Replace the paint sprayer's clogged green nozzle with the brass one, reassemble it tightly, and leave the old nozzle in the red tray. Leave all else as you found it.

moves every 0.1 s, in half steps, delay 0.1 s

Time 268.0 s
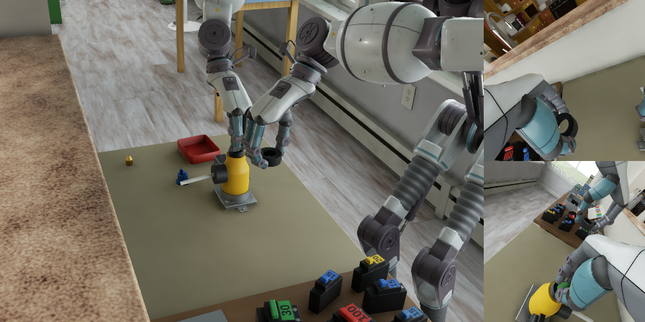C530 R506659555502600495532495405006t522543652i534567654m509571654e507521654 L521642511500600500573500568042t521476653i530413655m506414655e619559447

R500470500t502523492
R499464502
R495470514500502500500
R489486530500504500500
R480506549500506500500
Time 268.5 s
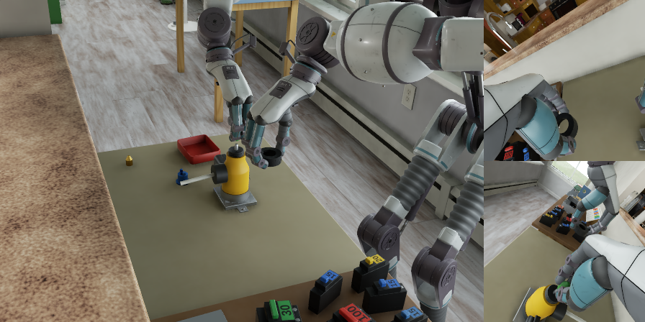C530 R505652556502600495531495405006t522543652i534566655m508571654e512516658 L521642510500600500573500568042t521476653i530413655m506414655e619559447

R470522566500506500500
R464536580500508500500
R460544590500510500500
R462550595502512499500
R462554595502514499500
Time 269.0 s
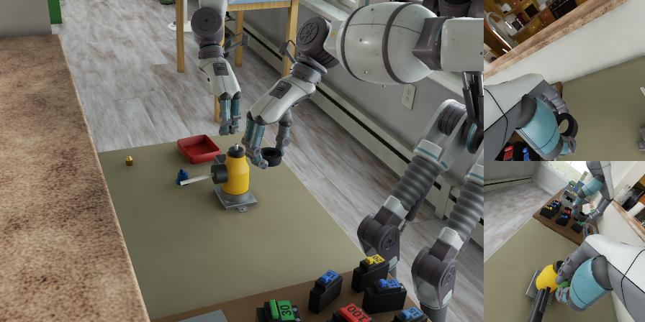C530 R497659575501600494525494403006t522543652i534566655m508571654e512523674 L521642511500600500573500568042t521476653i530413655m506414655e619559447

R461556593502514499500
R461556591500514500500
R461558591501512502500e510550568
R462560591502512501500e511550563
R463554585502510501500e510546553
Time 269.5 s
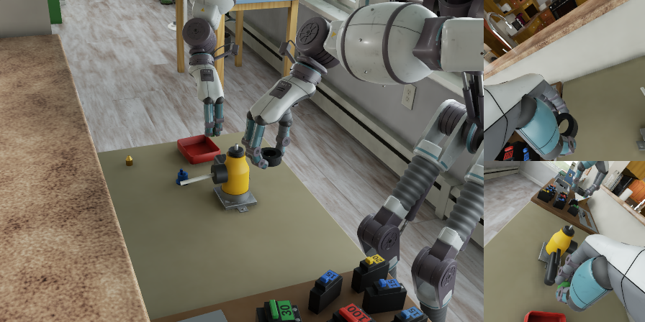C530 R487674598501600494513494401006t522543652i534566655m508571654e515536692 L521642511500600500573500568042t521476653i530413655m506414655e619559447

R470546572502510499500e509538541
R476536556t501523492e508526531
R484528540502504499500e502520516
R491516521e503508512
R496506509501502502500e501502502
